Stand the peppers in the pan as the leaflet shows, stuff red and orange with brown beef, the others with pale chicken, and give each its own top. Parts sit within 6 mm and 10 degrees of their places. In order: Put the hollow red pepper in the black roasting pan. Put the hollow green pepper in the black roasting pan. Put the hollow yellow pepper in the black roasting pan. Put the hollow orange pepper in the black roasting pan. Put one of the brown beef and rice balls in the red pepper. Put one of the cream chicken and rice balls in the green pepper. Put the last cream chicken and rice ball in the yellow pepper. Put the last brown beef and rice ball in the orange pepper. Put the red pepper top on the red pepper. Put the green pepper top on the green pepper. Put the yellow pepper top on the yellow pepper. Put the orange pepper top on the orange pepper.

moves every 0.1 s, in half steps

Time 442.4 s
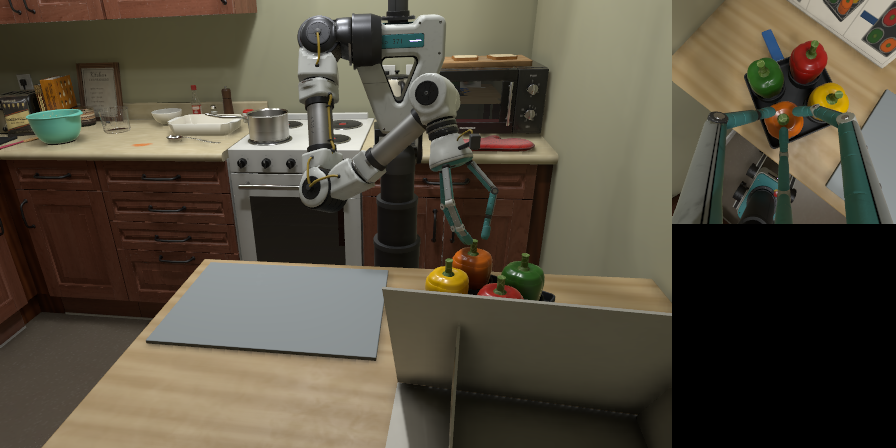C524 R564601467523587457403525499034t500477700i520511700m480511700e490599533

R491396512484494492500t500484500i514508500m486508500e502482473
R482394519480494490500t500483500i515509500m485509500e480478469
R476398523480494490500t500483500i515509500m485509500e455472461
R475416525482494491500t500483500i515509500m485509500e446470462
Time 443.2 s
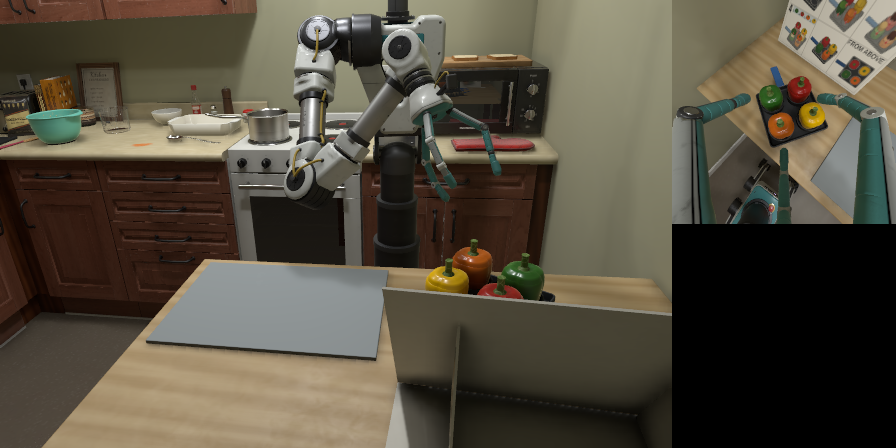C524 R559576471533577445406533489117t500435700i556532700m444532700e482592524

hold
hold
hold
hold
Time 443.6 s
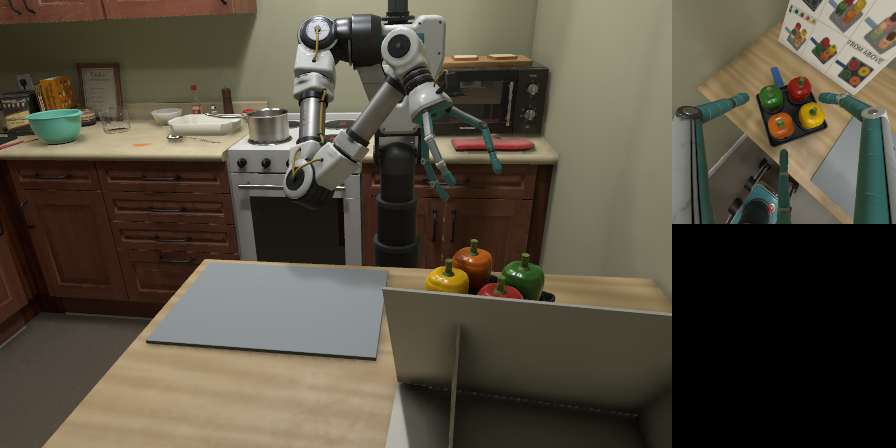C524 R559575471533577445406533489119t500434700i557533700m443533700e482592524

hold
hold
hold
hold
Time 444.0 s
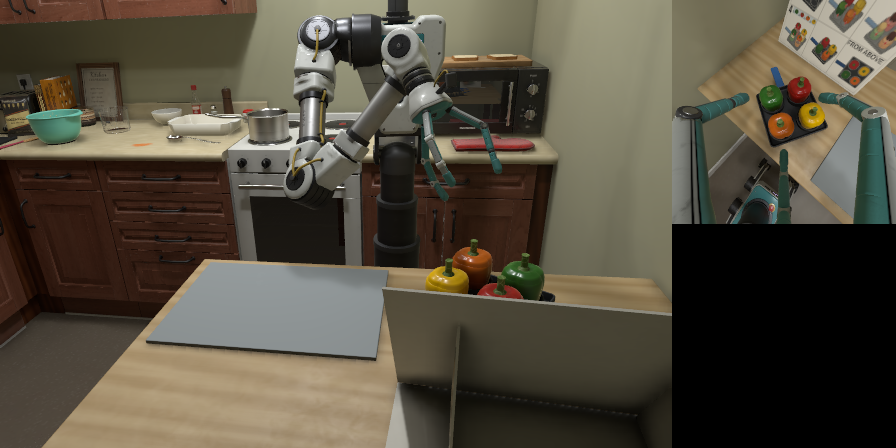C524 R559575471533577446406533489119t500434700i557533700m443533700e482592524

done
